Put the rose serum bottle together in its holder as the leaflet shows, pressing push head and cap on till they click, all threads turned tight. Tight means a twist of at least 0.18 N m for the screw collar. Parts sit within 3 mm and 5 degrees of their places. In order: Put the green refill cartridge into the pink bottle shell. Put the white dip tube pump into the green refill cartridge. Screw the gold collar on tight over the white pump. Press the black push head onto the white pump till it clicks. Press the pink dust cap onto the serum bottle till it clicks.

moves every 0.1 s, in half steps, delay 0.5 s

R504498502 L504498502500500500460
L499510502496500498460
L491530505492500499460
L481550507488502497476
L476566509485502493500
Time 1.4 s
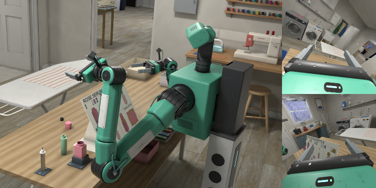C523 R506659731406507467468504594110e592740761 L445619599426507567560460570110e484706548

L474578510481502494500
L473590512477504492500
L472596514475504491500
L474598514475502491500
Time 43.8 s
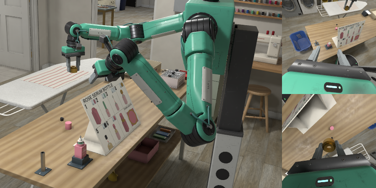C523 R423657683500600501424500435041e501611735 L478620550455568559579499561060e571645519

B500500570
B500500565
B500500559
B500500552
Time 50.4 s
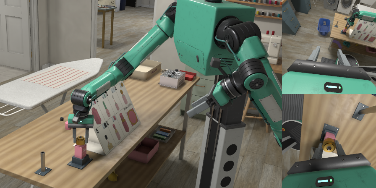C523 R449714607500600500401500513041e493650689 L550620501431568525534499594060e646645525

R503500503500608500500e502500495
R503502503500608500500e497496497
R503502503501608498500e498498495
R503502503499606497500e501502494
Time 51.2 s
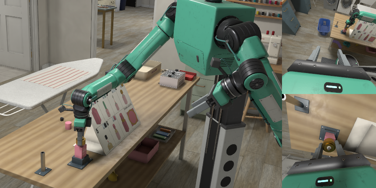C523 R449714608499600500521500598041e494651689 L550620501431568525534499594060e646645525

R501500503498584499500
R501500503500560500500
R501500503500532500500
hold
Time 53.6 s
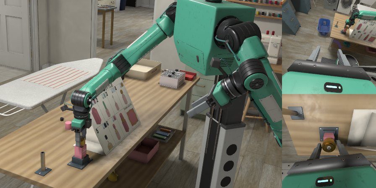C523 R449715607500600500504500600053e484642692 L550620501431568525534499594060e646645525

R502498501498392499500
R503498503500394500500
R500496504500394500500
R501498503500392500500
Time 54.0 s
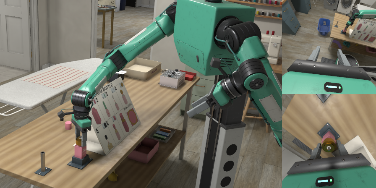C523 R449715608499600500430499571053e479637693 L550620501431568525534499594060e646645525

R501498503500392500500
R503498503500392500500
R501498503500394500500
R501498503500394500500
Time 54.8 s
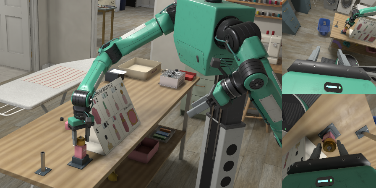C523 R449715608499600500435500424053e473627692 L550620501431568525534499594060e646645525

R501498503500412500500
R503498503500430500500
R501498503500454500500
R501498503500476500500
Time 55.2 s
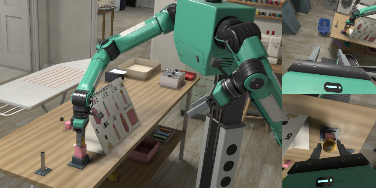C523 R449715608499600500511500401053e470623691 L550620501431568525534499594060e646645525

R501498503500490500500
hold
hold
R501498503500502500481
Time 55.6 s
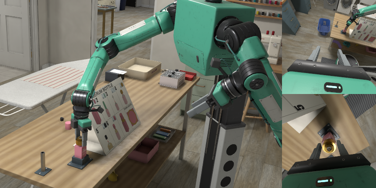C523 R449715608500600500567500425053e469621690 L550620501431568525534499594060e646645525

hold
R501498503500500500500
hold
R501498503500504500500
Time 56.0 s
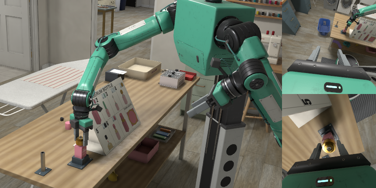C523 R449715608500600500572500430053e469621690 L550620501431568525534499594060e646645525

R501498503500528500492
R501498503500556500500
R501498503500580500500
R501498503500598500500
R501498503500606500500
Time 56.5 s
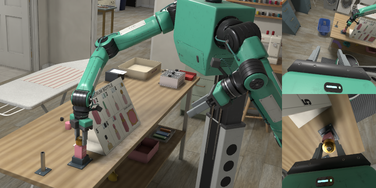C523 R449715608500600500571500430041e469621690 L550620501431568525534499594060e646645525

R501498503500606500500
R501498503500606500500
R500500504500606500500e514524502
R500498504500606500500
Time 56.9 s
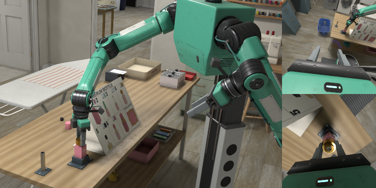C523 R449715607500600500531500405041e471623691 L550620501431568525534499594060e646645525

R502498505502608501500
R503500503502608501500
R503500503503606499500
R503498503501606498500
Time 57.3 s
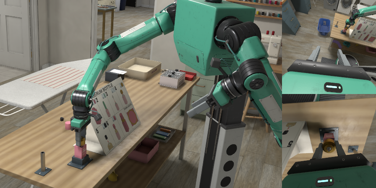C523 R449715607500600500452500412041e473627692 L550620501431568525534499594060e646645525

R503498503501606498500
R503498503501606498500e520526496
R503498503503606499500
R505498504503606499500
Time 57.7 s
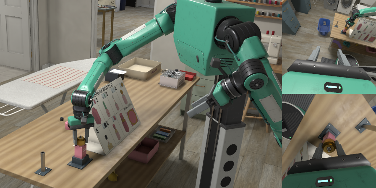C523 R449715607499600500403499476041e476632693 L550620501431568525534499594060e646645525

R503498503501608498500
R503500503501608498500
R503498503500606500500
R503498503500606500500
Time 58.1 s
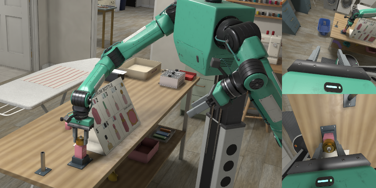C523 R449715607500600499416500554041e480637693 L550620501431568525534499594060e646645525

R504498502501606498500e528528486
R504498502501606498500
R504498502500606500500
R502498501498606499500
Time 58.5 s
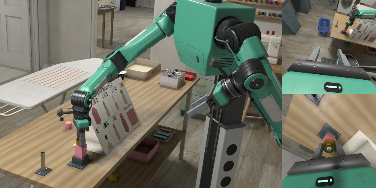C523 R449715608500600500482500598041e484642693 L550620501431568525534499594060e646645525

R502498501499606497500
R502498501501606498500
R502498501500604500500
R502498501498584499500
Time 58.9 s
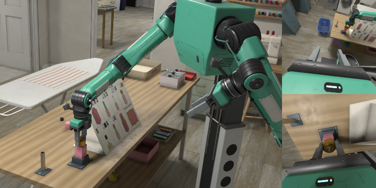C523 R449715608499600500559500581041e490648691 L550620501431568525534499594060e646645525

R501498503498558499500
R501498503500532500500
hold
hold
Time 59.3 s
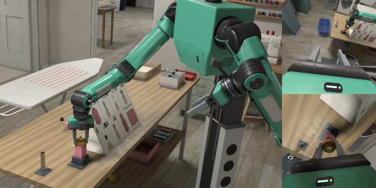C523 R449715608500600501599500513041e496653688 L550620501431568525534499594060e646645525

R501498503500500500512
hold
hold
hold
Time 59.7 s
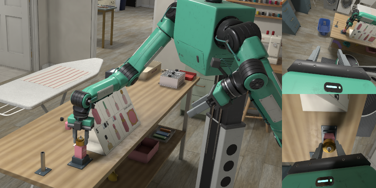C523 R449715608500600500597500475041e498654687 L550620501431568525534499594060e646645525

R501498503498494499500
R501498503498466499500
R501498503500434500500
R501498503499412502500
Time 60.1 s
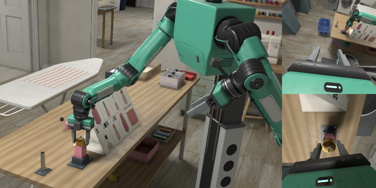C523 R449715608500600500597500475053e498654687 L550620501431568525534499594060e646645525

R501498503499398502500
R501498503500392500500e475478506
R502498501500392500500
R503498503500392500500
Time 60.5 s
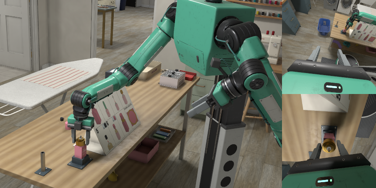C523 R449715608500600500600500493053e496653688 L550620501431568525534499594060e646645525

R501498503500392500500
R501498503500392500500
R501498503498392499500
R501498503498392499500
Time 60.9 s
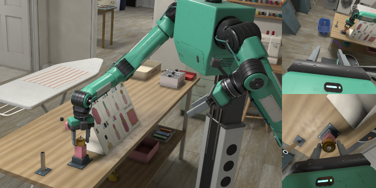C523 R449715608500600500576500565053e490648690 L550620501431568525534499594060e646645525

R501498503500392500500
R501496503500392500500
R501498503500392500500
R501498503498392499500
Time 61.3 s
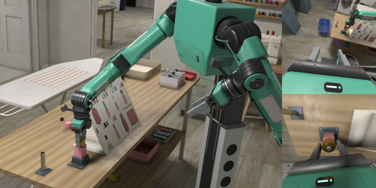C523 R449715608500600501503500600053e484642692 L550620501431568525534499594060e646645525

R502498501498394499500
R501498503500392500500
R501498503500392500500e489484495
R501498503498392499500
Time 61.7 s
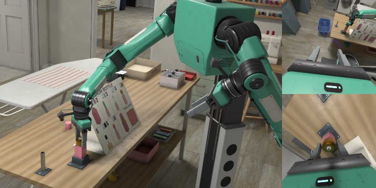C523 R449715608500600501428500570053e479636692 L550620501431568525534499594060e646645525

R503498503498396499500
R501498503500410500500
R501498503500430500500
R501498503500454500500
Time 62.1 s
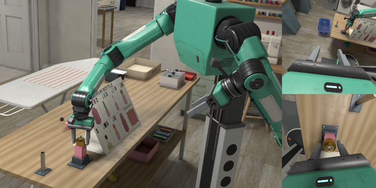C523 R449715608500600501400500495053e476632692 L550620501431568525534499594060e646645525

R501496503500476500500
hold
R501498503500498500500
R501500503500500500481
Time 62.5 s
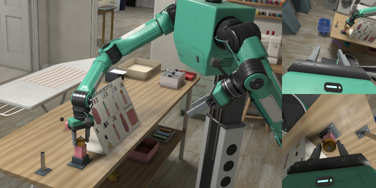C523 R449715608500600500429500429053e473628692 L550620501431568525534499594060e646645525

hold
hold
hold
R501498503497504501500
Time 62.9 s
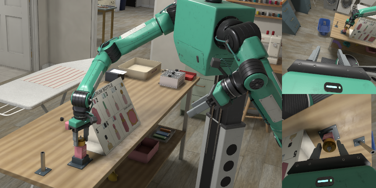C523 R449715608500600500442500419053e473627691 L550620501431568525534499594060e646645525

R501498503499528502492
R501498503500556500500
R501498503500578500500
R501498503500594500500
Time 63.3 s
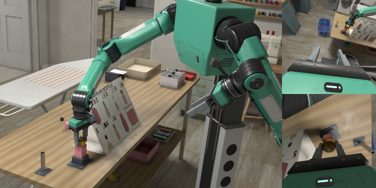C523 R449715608500600501442501419041e473627691 L550620501431568525534499594060e646645525

R501498503500600500500
R501498503500600500500
R501498503500600500500e519526497
R501498503500602500500
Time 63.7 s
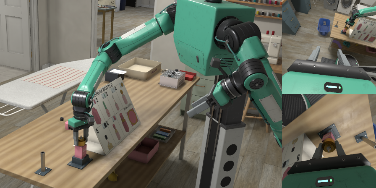C523 R449715608500600500421500439041e474629692 L550620501431568525534499594060e646645525

R501498503500602500500
R501498503500598500500
R503498503502586501500
R503498503502570501500
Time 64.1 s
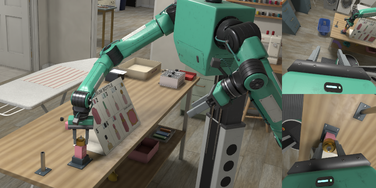C523 R449715607500600500401500510041e477634693 L550620501431568525534499594060e646645525

R500498504500552500500
R502498505501538498500
R503498503503524499500
hold
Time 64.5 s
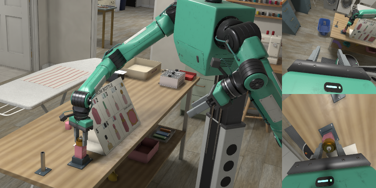C523 R449715607500600499435500576041e481639693 L550620501431568525534499594060e646645525

hold
R499500502500504500524
hold
R501498503
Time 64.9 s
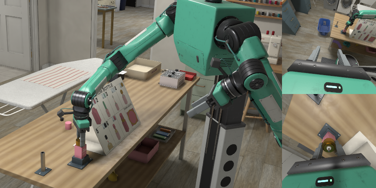C523 R449715608500600500463500593042e482640692 L550620501431568525534499594060e646645525

hold
R501496503
R501484503
R501470503
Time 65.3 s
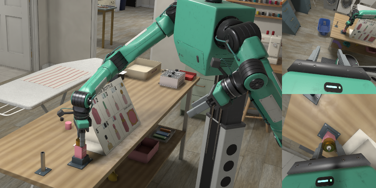C523 R449716608500600501465499594063e482640692 L550620501431568525534499594060e646645525

R501454503
R501442503
R501450503
R503466503
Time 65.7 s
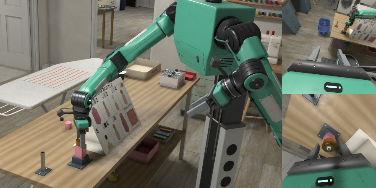C523 R449714608500600501466500594066e482640693 L550620501431568525534499594060e646645525

R501482503
hold
R502498501
hold
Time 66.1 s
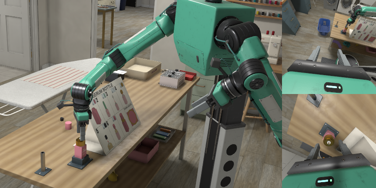C523 R449704608500600500466500594066e479637695 L550620501431568525534499594060e646645525

hold
hold
R483500503499502502480
R462502502499504502500
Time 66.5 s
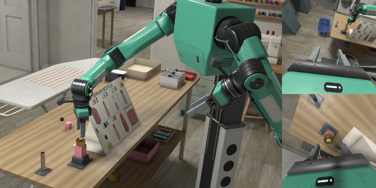C523 R449702608500600500466500594066e479636695 L550620501431568525534499594060e646645525

R438504507498508504500
R419506514499514506500
R411508528499516506500
R411512541499518506500
R419516558499520508500
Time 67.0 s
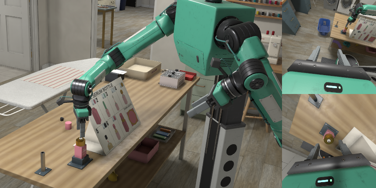C523 R446702608499600500467499594048e478635694 L550620501431568525534499594060e646645525

R430516572500518509500
R444516585500518509500
R454518591500518509500
R464520595499518508500e508510556
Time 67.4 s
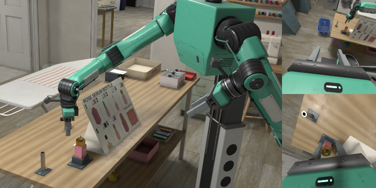C523 R428704612496600500477499597046e476632691 L550620501431568525534499594060e646645525

R473520598499516506500e510512560
R482520599499516506500
R487518602499516506500
R491518603499514506500
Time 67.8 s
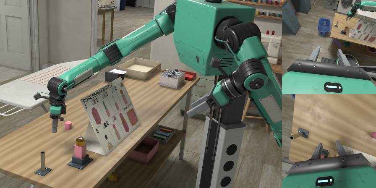C523 R414708628490600502492498600046e475631700 L550620501431568525534499594060e646645525

R496518601500514504500
R499518600500514504500
R500520601502512505500
R500518601499512506500
